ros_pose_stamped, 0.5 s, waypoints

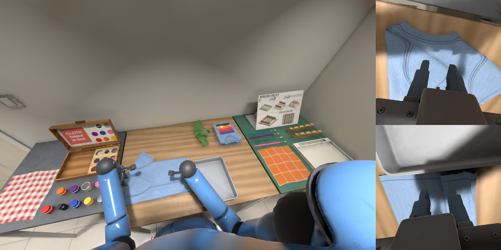R 382 -71 82, 19 -7 -98, -98 -2 -19, 31. L 422 301 86, 5 0 -100, 100 1 5, 31. Base. Camera 109 -14 845, 66 -12 -74, -18 -98 0
right_pose: {position: {x: 0.3815, y: -0.0707, z: 0.0819}, orientation: {x: -0.709, y: 0.698, z: -0.094, w: 0.043}}
right_gripper: {position: 0.0307}
left_pose: {position: {x: 0.4223, y: 0.3006, z: 0.0856}, orientation: {x: 0.704, y: 0.710, z: 0.018, w: 0.015}}
left_gripper: {position: 0.0307}
base: {forward: 0.0000, left: 0.0000, turn_left: 0.000}

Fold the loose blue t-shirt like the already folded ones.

right_pose: {position: {x: 0.5089, y: -0.0735, z: 0.0591}, orientation: {x: -0.710, y: 0.704, z: -0.014, w: 0.009}}
left_pose: {position: {x: 0.6020, y: 0.2436, z: 0.0610}, orientation: {x: 0.706, y: 0.708, z: 0.003, w: 0.005}}
base: {forward: -0.0001, left: 0.0000, turn_left: 0.000}
